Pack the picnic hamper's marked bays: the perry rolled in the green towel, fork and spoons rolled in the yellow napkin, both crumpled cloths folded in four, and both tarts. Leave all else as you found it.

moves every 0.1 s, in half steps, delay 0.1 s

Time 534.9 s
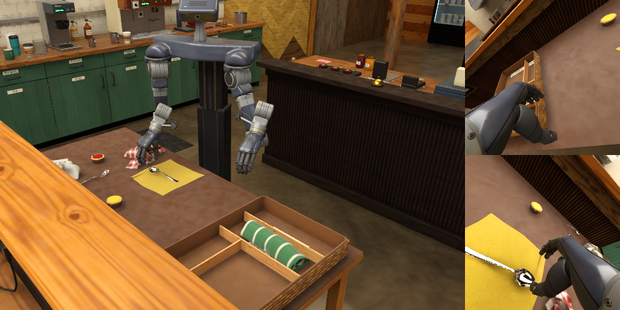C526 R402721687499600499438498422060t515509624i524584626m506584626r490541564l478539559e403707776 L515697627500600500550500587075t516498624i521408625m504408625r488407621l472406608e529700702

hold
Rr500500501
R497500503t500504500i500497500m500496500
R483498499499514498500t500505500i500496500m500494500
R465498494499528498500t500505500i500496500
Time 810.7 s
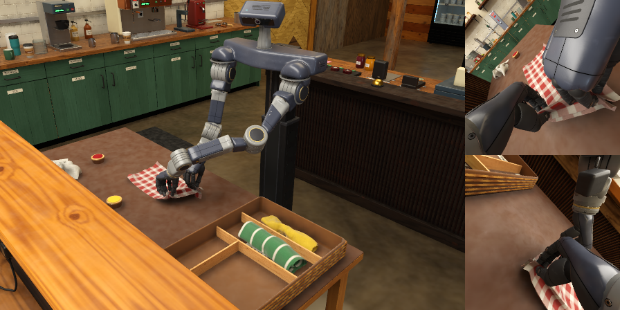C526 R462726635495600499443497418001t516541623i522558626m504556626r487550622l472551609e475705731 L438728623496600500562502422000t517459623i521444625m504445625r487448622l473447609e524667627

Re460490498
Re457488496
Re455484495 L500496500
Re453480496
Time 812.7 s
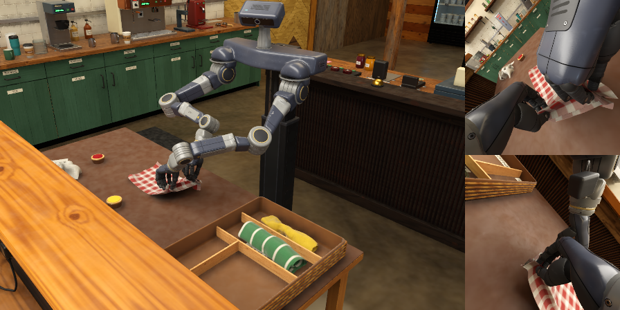C526 R460713638492600502447498415001t516541623i521557626m504555626r487549622l472551609e426663720 L438717624493600502565506425000t517459623i521444625m504445625r487448622l473447609e529667623

R490420524506488506500 L509432508507488508500
R492420523507488508500 L512430507507488508500
R493420525507488508500 L513430509507488508500
R493420525507486508500e483450505 L513430509507486508500
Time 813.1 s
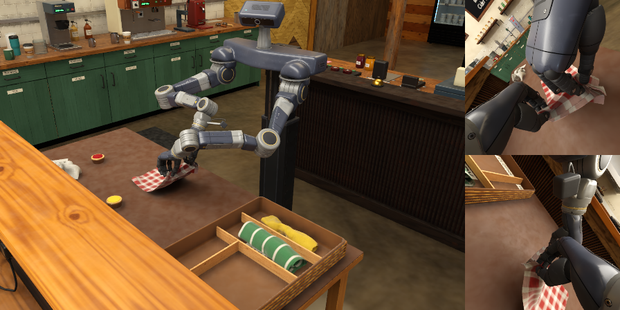C526 R458698643487599505454499411001t516541623i521557626m504555626r487549622l472551609e423656721 L439704626487599505571513430000t517459623i521444625m504445625r487448622l473447609e535668620

R493420525507486508500e485446505 L513430509507486508500
R494426523507486508500e487452506 L513434509507486508500
R498436520505482511500 L516440506505482509500
R499442517505480511500 L518444505505480509500e534504490
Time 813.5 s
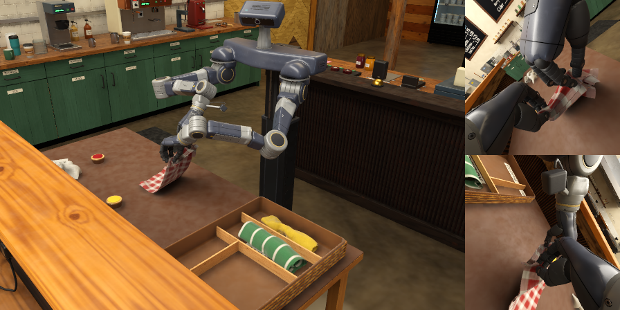C526 R456681648480598508465500406001t516541623i521557626m504556626r487548622l472551609e419645722 L442689628480598508577521440000t517459623i521444625m504445625r487448622l473447609e541668618

R499444517505482511500 L519444507505480511500e533502490
R499444517505482511500 L519444507503480511500
R501442516505480509500 L519446507503480511500
R499442517505480509500 L519446507505482509500
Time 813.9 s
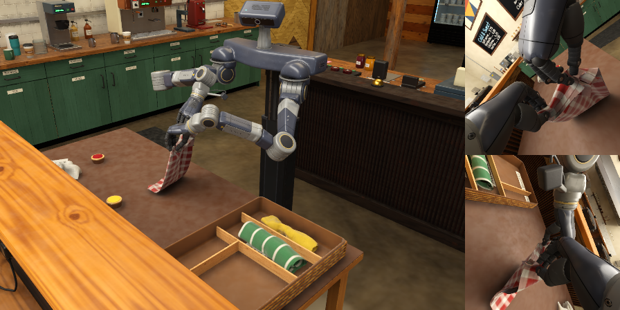C526 R455667652470595507482502402001t516541623i521557626m504556626r487548622l472551609e418635724 L446675629469595507584531455000t517459623i521444625m504445625r487448622l473447609e550670616

R499444517505480511500 L519444507505480509500i499515494
R498448515503480511500e497468511 L521448506503478511500
R499454511503478510500e494474516 L523456506502478512500
R502458508501476510500e494480516 L523460506501476510500
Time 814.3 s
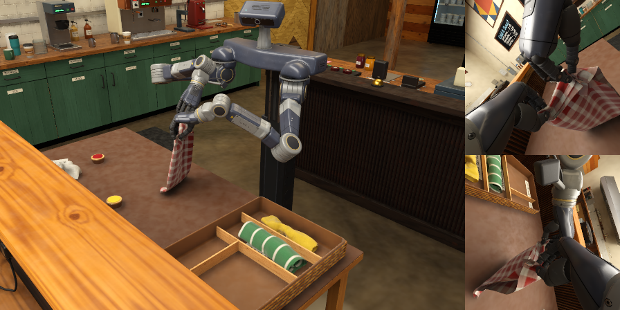C526 R454657654462592505496503400001t516541623i521557626m504556626r487548622l472551609e417630726 L449665630462592505587538469000t517459623i520443625m504445625r487448622l473447609e554670615

R502460506499476511500 L523460506501476510500l500501500
R500460506500476513500 L523460506499476511500
R500460506502476512500 L521460506499474511500e515496495
R500460506501474510500 L521460506499474511500
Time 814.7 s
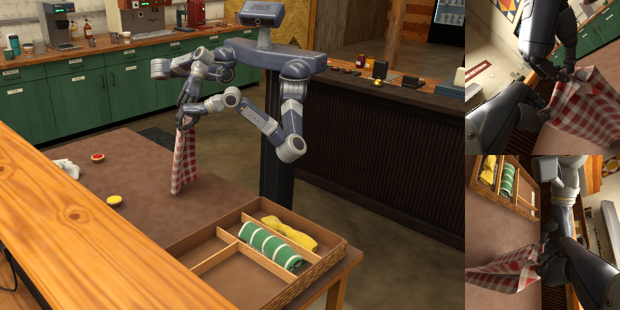C526 R454647655453588496517504402000t517541623i521557626m504556626r487548622l472551609e416625729 L454655630453588496588546488000t517459623i520443625m504445625r487448622l473447609e560670615

R500460506499474511500 L523460506499476511500
R500460508499476511500 L523460506501476510500
R500460508501476510500 L523462506501476510500
R499464504499476511500 L521466506498476509500
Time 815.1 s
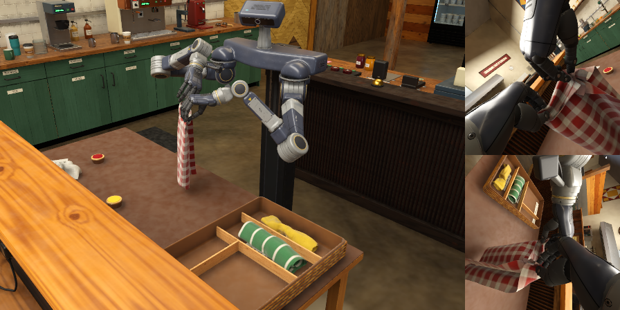C526 R454639655449585487534506406000t517541623i521558626m504556626r487548622l472551609e416623731 L458647631448585488585553503000t517459623i520443625m504445625r487448622l473448609e560670614

R502470499497478509500 L521472506496476507500
R504474499496478507500e498498509 L521474506496476507500
R503474497496478507500 L521476506496478507500
R501474498497478509500 L521476506494478508500
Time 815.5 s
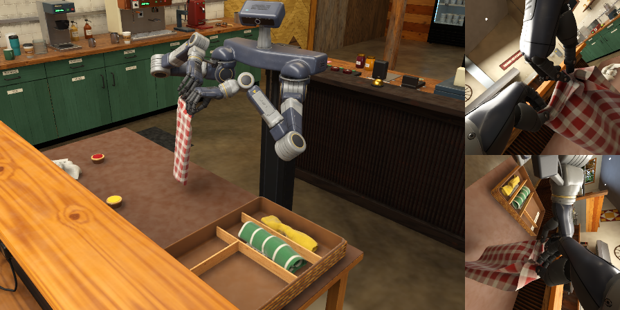C526 R454632654446581476550507413000t517542623i521558626m504556626r487548622l472551609e416623733 L462640631446581476580558517000t517459622i520443625m504445625r487448622l473448609e557668613

R501476498497476509500 L520476504494476508500e481478491
R503476497496476507500 L521476506496476507500
R503476497496478507500 L523476506496476507500
R502474499496478507500 L521476506496478507500
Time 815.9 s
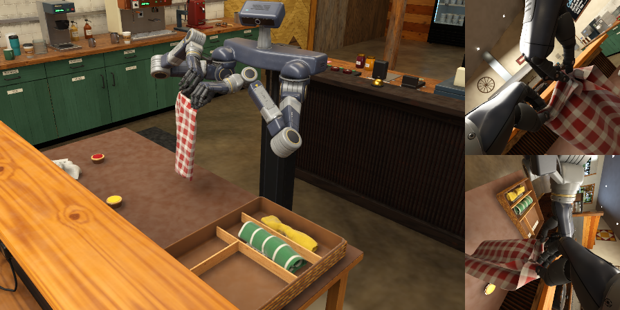C526 R454626653447576462566508425000t517542623i521558626m504556626r487548622l472551609e415624734 L467634632447575462570565530000t517459622i520443625m504445625r487448622l473448609e551662612

R501474498494478508500 L521476506496478507500
R501480498496480507500 L518480505495480506500
R501488498497484505500 L514488504497484503500t501477490
R501494498497488503500 L509494503497486503500
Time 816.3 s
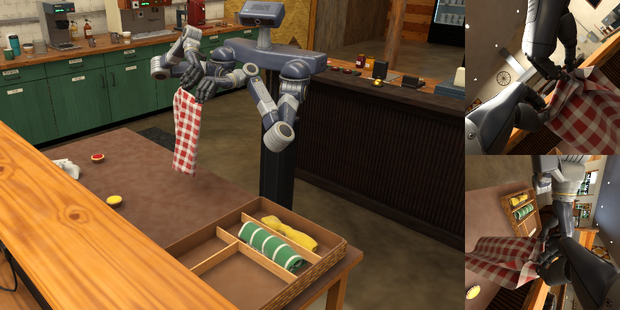C526 R454622651450572452576510436000t517542623i521558626m504556626r487548622l472551609e415626733 L471630632449572452562569538000t517458623i520443625m504445625r487448622l473448609e545656611

R501494498495490504500 L509496503497488503500r500502499
R501494498497488503500 L510496505497488503500t501477489m501507497
R501494498497488503500 L510496505496488501500
R502494499497492503500 L507496504496490501500m501508497
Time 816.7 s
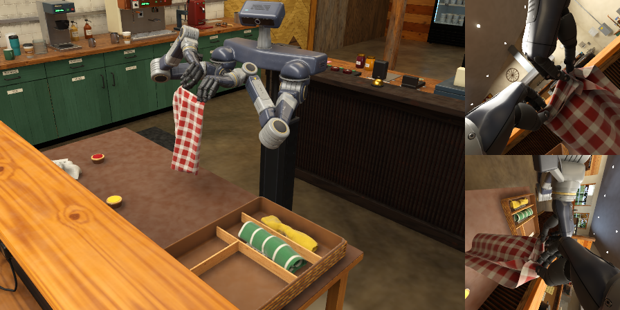C526 R454621650453570446581510442000t517542623i521558626m504556626r487548622l472551609e415628733 L472629633452570447557571542000t517458623i520442625m504445625r487449622l473448609e541654611

hold
Li500517494
Ll500501500
Li500517493
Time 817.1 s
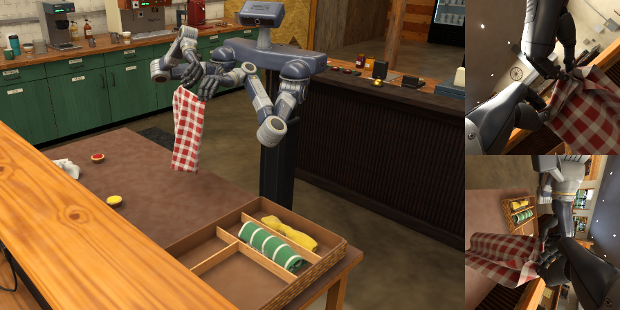C526 R454620650454569444582510444000t517542623i521558626m504556626r487548622l472551609e415629733 L473629633453569444555572542000t518458623i520443626m504445625r487449622l473448609e539652612

Lt501476489i499517493r500502500
Lm500508496
hold
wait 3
Li500518493
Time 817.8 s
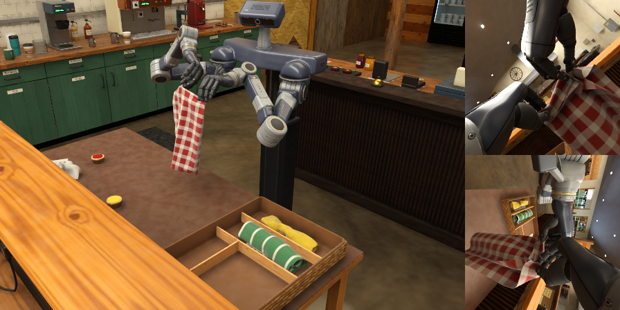C526 R454620650453569444582510444000t517542623i521558626m504556626r487548622l472551609e415628733 L473629633453569444555572542000t518458623i520443626m504445625r487450622l473448609e539652612

hold
hold
Ll500501500
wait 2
B500503500
B501509500
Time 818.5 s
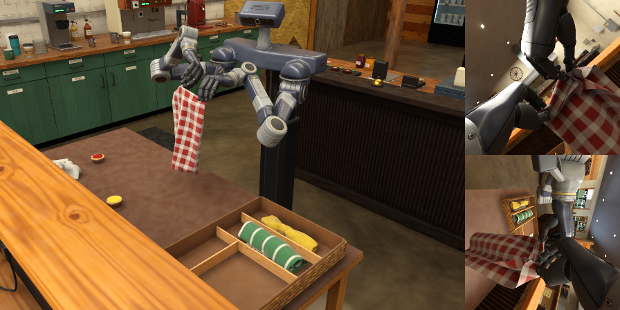C526 R454620650453569444582510444000t517542623i521558626m504556626r487548622l472551609e415628733 L473629633453569444555572542000t518458623i520443626m504445625r487450622l473449609e539652612

B502516500
B503523500
L510500493 B504530500
B504536500
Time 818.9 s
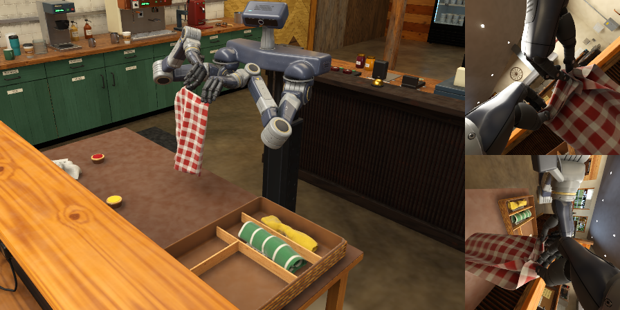C526 R459620644454569444582510444000t517542623i521558626m504556626r487548622l472551609e419628728 L478629627454569444555572542000t518458623i520443626m504445625r487450622l473449609e544652607

B505542500
B506547500
B506552499
R502500499 B506556499
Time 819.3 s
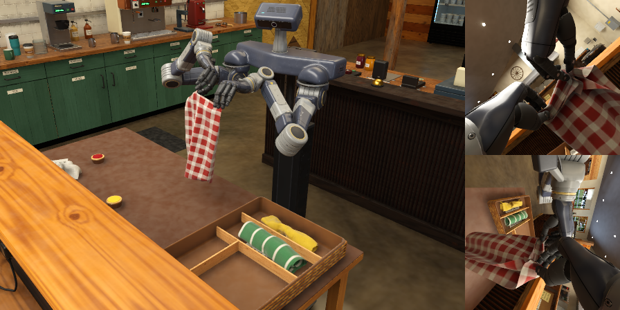C526 R474620626453569444582510444000t517542623i521558626m504556626r487548622l472551609e435628709 L493629610453569444555572542000t518458623i520443626m504445625r487450622l473449609e560652588

B507560500
B508563500
B508566500
B508567500
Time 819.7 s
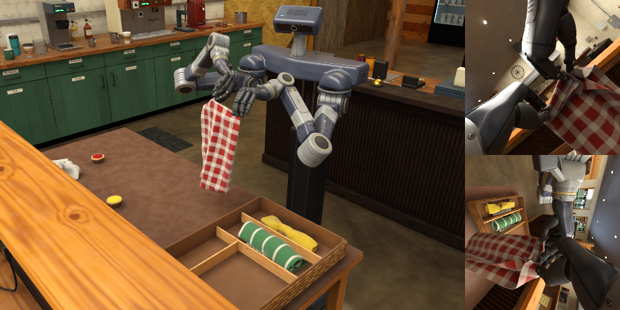C526 R493621605453569444582510444000t517542623i521558626m504556626r487548622l472551609e454629688 L512629588453569444555572542000t518458623i520443626m504445625r487450622l473449609e578652567

B508567500
B508567499
B508567499
B508565500
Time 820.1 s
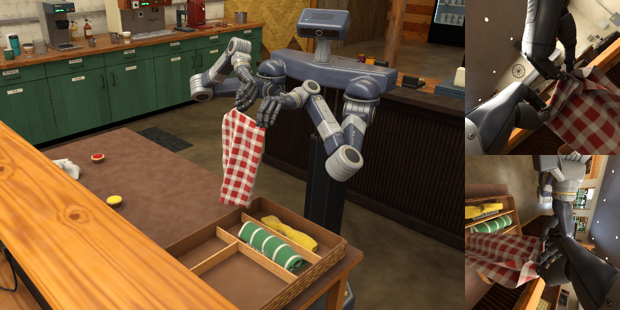C526 R510621585453569445582510444000t517542623i521558626m504556626r487548622l472551609e469629671 L529629568453569445555572542000t518458623i520443626m504445625r487450622l473449609e593652549

B508562500
B507559500
B507556500
B506552500
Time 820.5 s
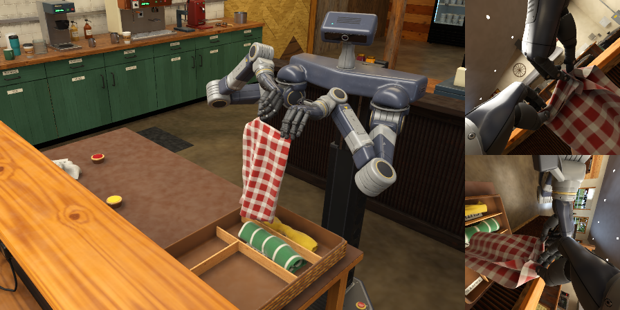C526 R529621563453569445582510444000t517542623i521558626m504556626r487548622l472551609e487629649 L547629546453569445555572542000t518458623i520443626m504445625r487450622l473449609e611652528

B506547499
B505541499
B504535500
B503529500
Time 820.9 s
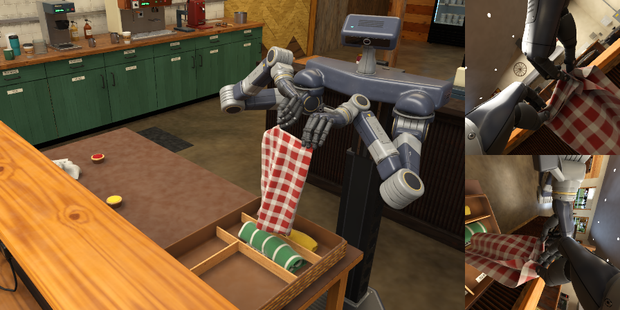C526 R542621547453569445582511444000t517542623i521558626m504556626r487548622l472551609e501629633 L561629531453569445555572542000t518458623i520443626m504445625r487450622l473449609e625652511

B503522500
B502515500
B501508500
hold
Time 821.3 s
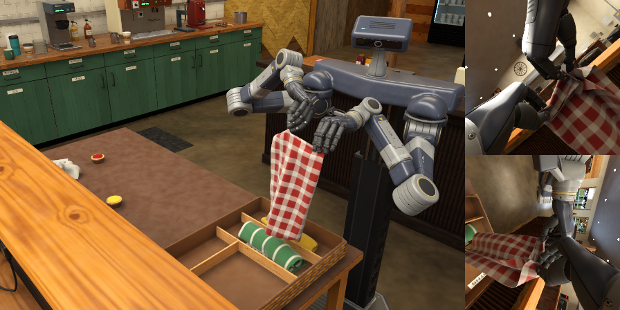C526 R548621541453569445582511444000t517542623i521558626m504556626r487548622l472551609e508629625 L566629524453569445555572542000t518458623i520443626m504445625r487450622l473449609e632652503

hold
hold
hold
hold
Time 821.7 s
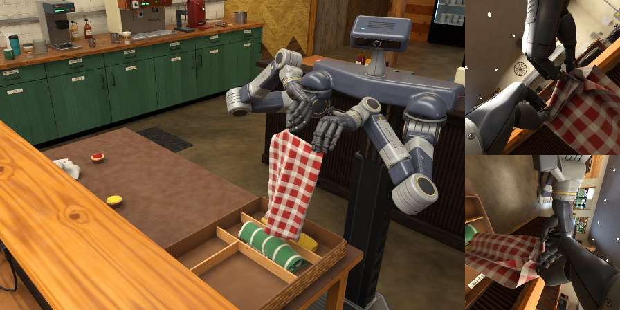C526 R547621542453569445582510444000t517542623i521558626m504556626r487548622l472551609e508629625 L566629525453569445556572542000t518458623i520443626m504445625r487450622l473449609e632652503

hold
hold
hold
hold
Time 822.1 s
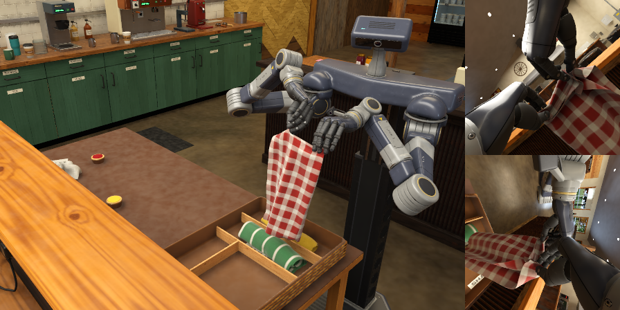C526 R547621541453569445582510444000t517542623i521558626m504556626r487548622l472551609e508629625 L566629524453569445556572542000t518458623i520443626m504445625r487450622l473449609e632652503

hold
R502498501
hold
hold
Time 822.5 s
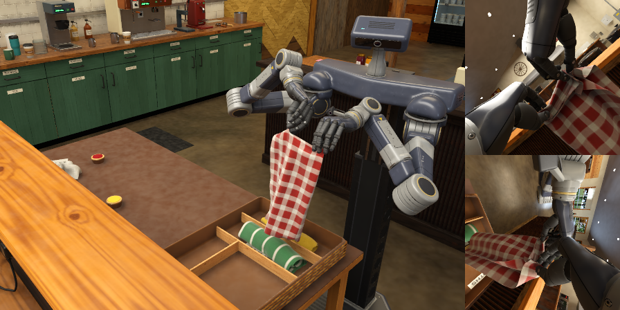C526 R547621541453569445582510444000t517542623i521558626m504556626r487548622l472551609e508629625 L566629524453569445556572542000t518458623i520443626m504445625r487450622l473449609e632652503

hold
hold
hold
hold
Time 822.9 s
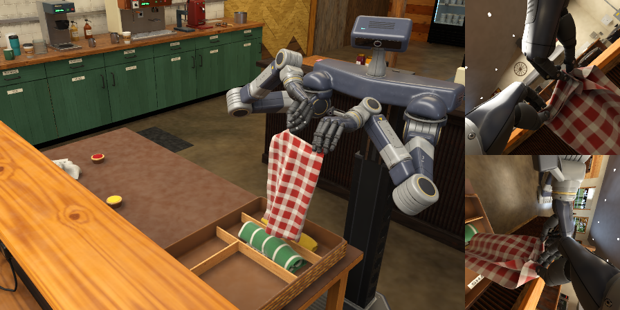C526 R547621541453569445582510444000t517542623i521558626m504556626r487548622l472551609e508629625 L566629524453569445556572542000t518458623i520443626m504445625r487450622l473449609e632652503

hold
hold
hold
R499514502 L499510502
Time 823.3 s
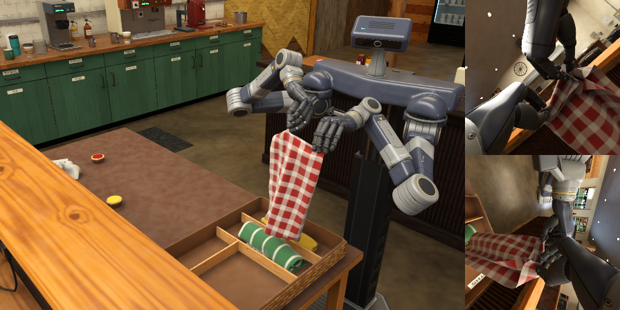C526 R547621541453569445582510444000t517542623i521558626m504556626r487548622l472551609e508629625 L566629524453569445556572542000t518458623i520443626m504445625r487450622l473449609e632652503

R497530503500502500500 L496520501500502500500
R495534504 L496524499t501475488
R495532504500502500500 L496526499
R496534499502502499500 L493530496500502500500
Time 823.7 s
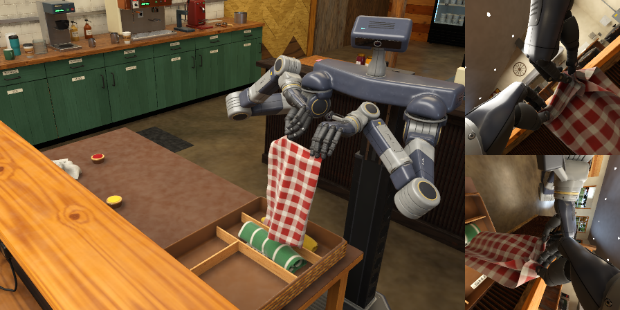C526 R546628541453569445581510443000t517542623i521558626m504556626r487548622l472551609e508634627 L564634524453569445556572542000t518458623i520443626m504445625r487450622l473449609e635656503

R492534494502502499500 L489532493501502498500
R491534492501502498500 L491534490503502497500
R489534491503502497500 L488534489503502497500e527520500
R486528488503502497500 L485528486503502497500
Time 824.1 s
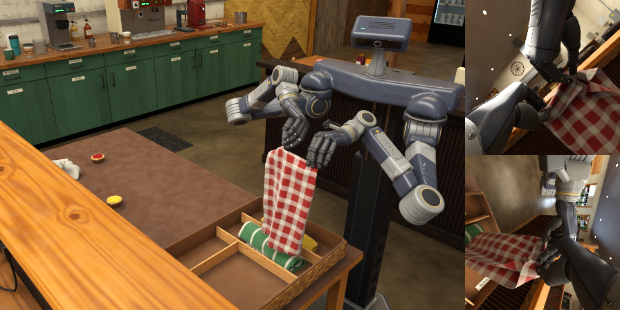C526 R544636539453571447581510442000t517542623i521558626m504556626r487548622l472551609e508640628 L561642522453571447558570542000t518458623i520443626m504445625r487450622l473449609e640662504

R482520482 L482522482
R480518481502500499500e501514498 L482520481502500499500
R480520481503500497500e501512498 L481518479501500498500
R481518479e503510495 L481518479501500498500
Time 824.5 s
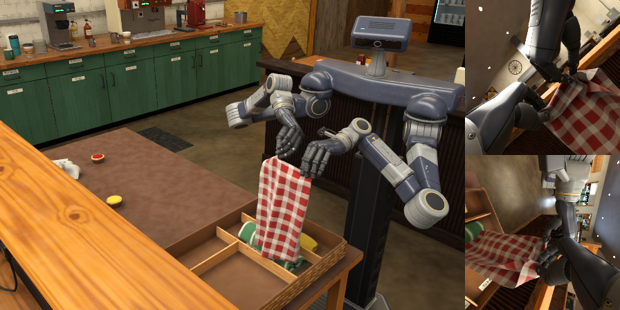C526 R539641535454573449580510441000t517542623i521558626m504556626r487548622l472551609e508643627 L557647517454573448560568543000t518458623i520443626m504445625r487450622l473449609e643665504

R481518479502500499500e501510498 L482520481502500499500
R479520479502500499500 L479522479502500499500
R476520476 L478520475502500499500
R474522477 L475522474
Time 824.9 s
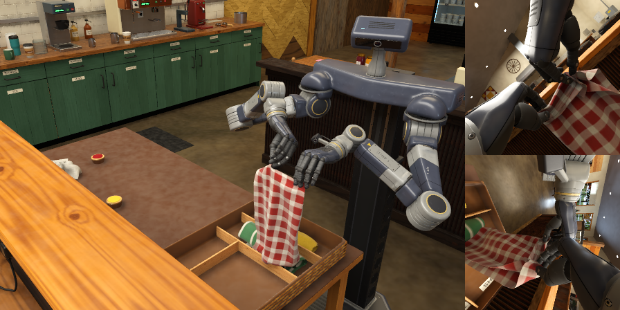C526 R534645530455574450581510442000t517542623i521558626m504556626r487548622l472551609e509645626 L552651513455574449560567544000t518458623i520443626m504445625r487450622l473449609e645667505

R474522477499500498500 L475522474e510502499
R475522474501500498500 L476522476501500498500e506500498
R476522476 L476522476e502506501
R478526477 L478526477e503508503
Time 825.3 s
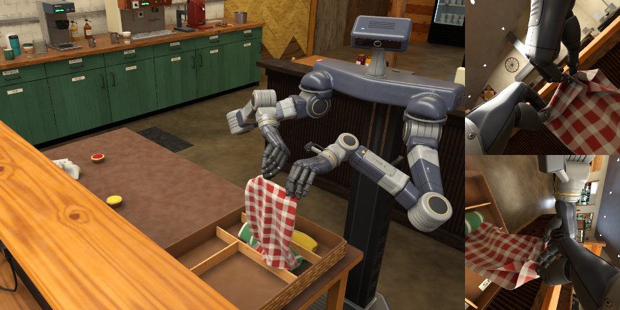C526 R528650524456575451581509442000t517542623i521558626m504556626r487548622l472551609e510648625 L546656507456575450561565545000t518458623i520443626m504445625r487450622l473449609e646668505

R479528479502500499500 L481528479502500499500
R480528481501500498500 L481530479
R480530481501500498500 L481530479501500498500
R479530479 L479530479501500498500
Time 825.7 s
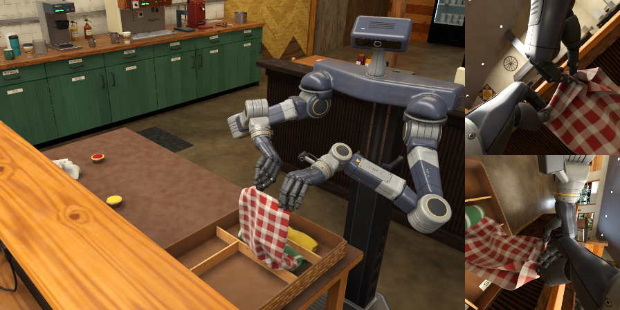C526 R523657519457576451581509442000t517542623i521558626m504556626r487548622l472551609e511651622 L541663501457576451562564545000t518458623i520443626m504445625r487450622l473449609e647670506

R479530479502502499500 L480530481502500499500
R482530481501502498500 L482530481502500499500
R483528484501500498500 L484528482501500498500
R483526484 L485528484501500498500
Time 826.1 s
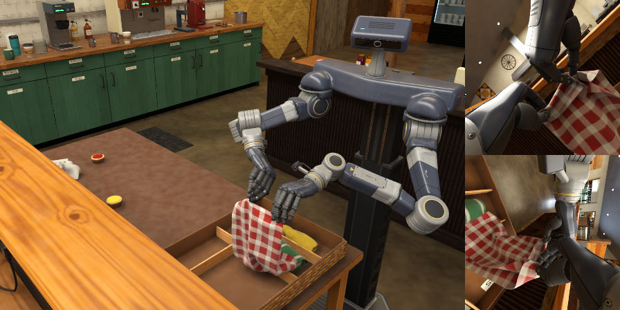C526 R519664514458578453581508442000t517542623i521558626m504556626r487548622l472551609e512654620 L537670496458577452563563547000t518458623i520443626m504445625r487450622l473449609e646672507

R483528484500500500500e505504490 L485530484502500499500e496500501
R484528482502500499500e505502488 L484530482502500499500
R484528482e506504486 L483528480
R482528482502500499500 L484528482502500499500
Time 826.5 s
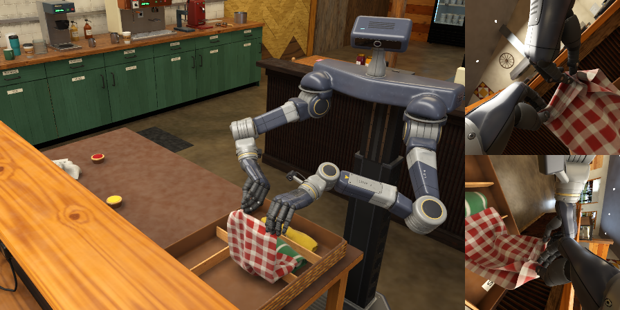C526 R514672509459579454581509442000t517542623i521558626m504556626r487548622l472551609e514655617 L532678491459578453563561547000t518458623i520443626m504445625r487450622l473449609e645672508

R483526486501500498500 L485526486
R491514492 L491514492
L499502498500500500500
R503498503 L502498501
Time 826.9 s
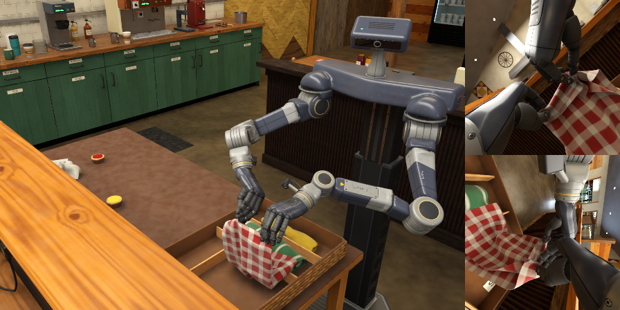C526 R511676507460579455581508442000t517542623i521558626m504556626r487548622l472551609e515656615 L529682489459579454564561548000t518458623i520443626m504445625r487450622l473449609e644673509

hold
hold
hold
hold
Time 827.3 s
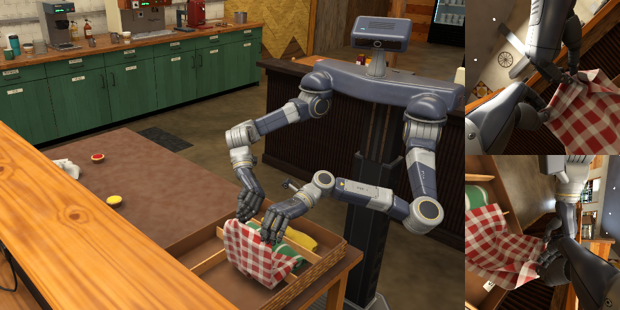C526 R512676507460579454581508442000t517542623i521558626m504556626r487548622l472551609e515656615 L529682489459579454564560548000t518458623i520443626m504445625r487450622l473449609e643673509

hold
R486496488495500506500 L488498487495500504500
R471496473492500509500 L473498473492500507500
R467498468490500509500 L467498468490500509500
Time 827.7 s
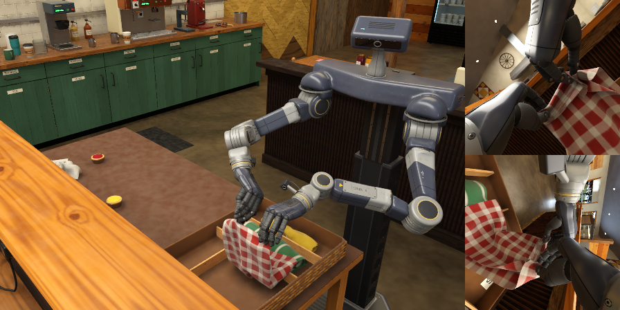C526 R509676505458577453581509442000t517542623i521558626m504556626r487548622l472551609e515656614 L527682487458577452563563546000t518458623i520443626m504445625r487450622l473449609e643673509

R468498470490500509500 L467498468490500509500
R472498475492500509500 L473500475492500509500e482494503
R478496482494500506500 L480498481494500506500
R483496484494502506500 L482496482494500506500
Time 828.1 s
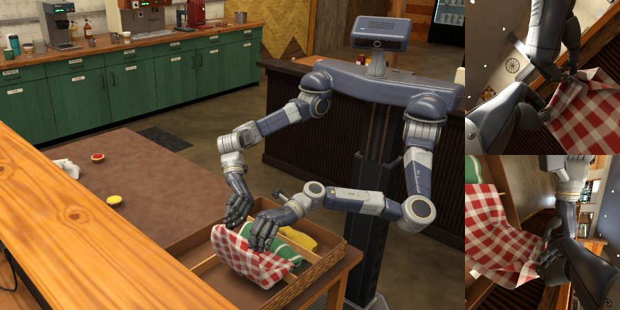C526 R502676498453572448581510442000t517542623i521558626m504556626r487548622l472551609e517655610 L520682480454571448558569543000t518458623i520443626m504445625r487450622l473449609e639673510

R481498485494502506500 L482498482494500506500
R480498483494500506500 L480500483494500506500
R481498485495500506500 L482500482495500506500
R489498491497500503500 L491500490497500503500
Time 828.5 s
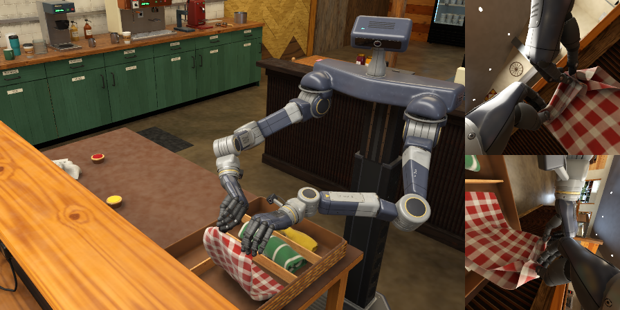C526 R497675493450567445580511441000t517542623i521558626m504556626r487548622l472551609e518655607 L515681476451567445556573539000t518458623i520443626m504445625r487450622l473449609e635673511

L499498498
hold
hold
L502498501
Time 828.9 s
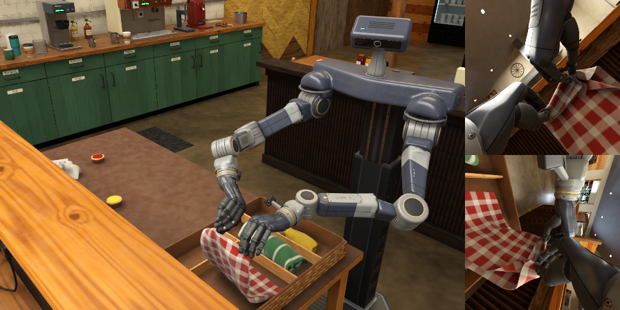C526 R496675492450566444580511441000t517542623i521558626m504556626r487548622l472551609e519654606 L514681475450566444555574538000t518458623i520443626m504445625r487450622l473449609e634673512

hold
hold
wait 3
R491514492 L493514492
R480528481 L482530481502500499500
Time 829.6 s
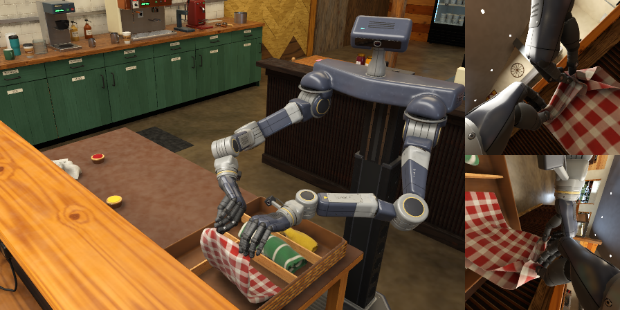C526 R496675492450566444580511441000t517542623i521558626m504556626r487548622l472551609e519654605 L514681475450566444555574538000t518458623i520443626m504445625r487450622l473449609e633673512

R476534476502500499500 L476538476
R479530479 L478534477501500498500
R488516489 L490518486
L499502498
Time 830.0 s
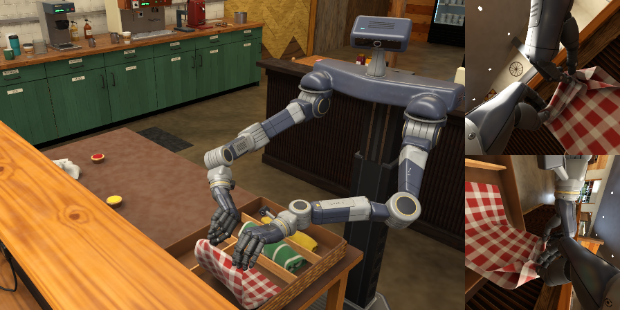C526 R491682487450567445580511441000t517542623i521558626m504556626r487548622l472551609e523653599 L509689470451567445556573539000t518458623i520443626m504445625r487450622l473449609e629672514

hold
hold
hold
L502502499
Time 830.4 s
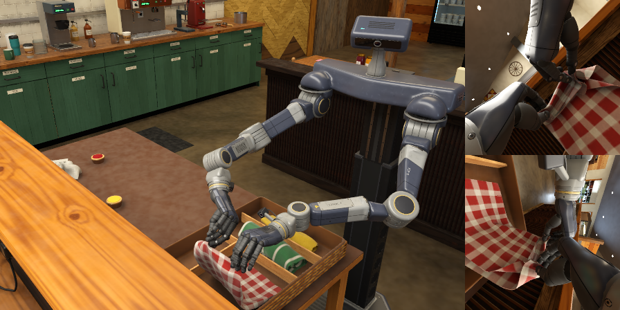C526 R491683487450567445580511441000t517542623i521558626m504556626r487548622l472551609e523653598 L509689469451567445556573539000t518458623i520443626m504445625r487450622l473449609e628672514

R502508501e501504496 L502510499e497504497
R503524503e499520496 L502524501e497520497
R501538504e501536496 L502538501e498536501
R501544504e505542494 L502544501e497544503
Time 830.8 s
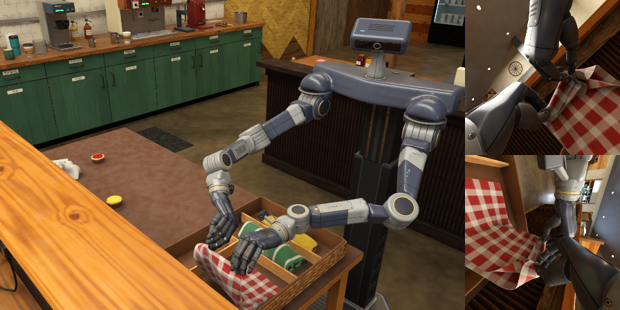C526 R491687487450567445580511441000t517542623i521558626m504556626r487548622l472551609e523658599 L509694469451568445556573540000t518458623i520443626m504445625r487450622l473449609e628677514

R501544504e505542494 L502544501e497542503
R503536503e503536495 L502536501e498538501
R503520503e501524496 L502520501e498526499
hold
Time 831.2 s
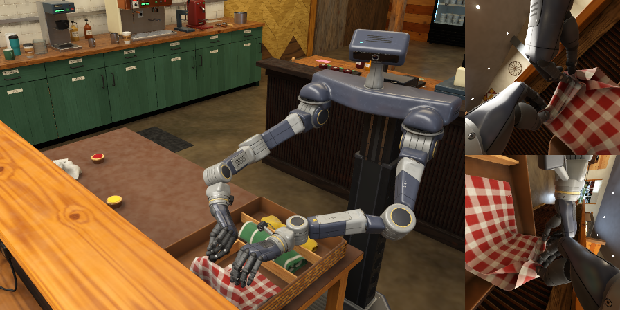C526 R491697487450567445580511441000t517542623i521558626m504556626r487548622l472551609e523666599 L509703469451568445556573540000t518458623i520443626m504445625r487450622l473449609e628685514

hold
hold
hold
hold
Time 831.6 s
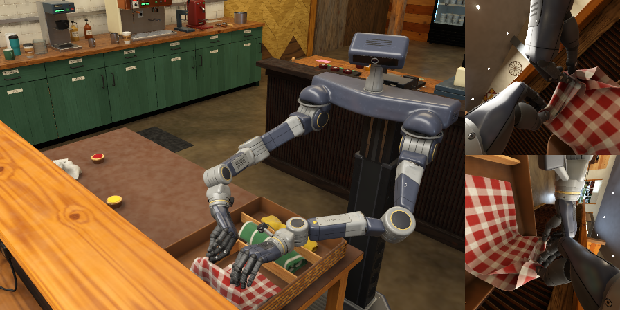C526 R491696487450567445580511441000t517542623i521558626m504556626r487548622l472551609e523666599 L509703469451567445556573539000t518458623i520443626m504445625r487450622l473449609e628685514

R515502516506502494500 L514504511505500496500
R528506531511502488500 L523508522512500490500
R534506536512500486500 L527508527513500488500
R534508536512500486500 L527508527512500486500
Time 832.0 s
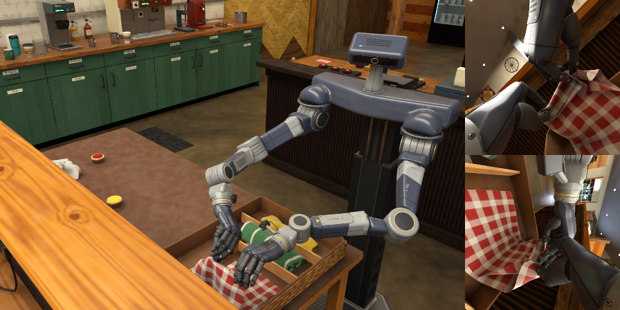C526 R495698491454573449580510441000t517542623i521558626m504556626r487548622l472551609e522667601 L512705472454573449559568543000t518458623i520443626m504445625r487450622l473449609e630686513

R534514536516500485500 L527514527516500485500
R534522536519500482500 L527518527518500482500e510484484
R534526536519500480500 L527520527519500480500
R536526537519500480500 L529520527519500482500
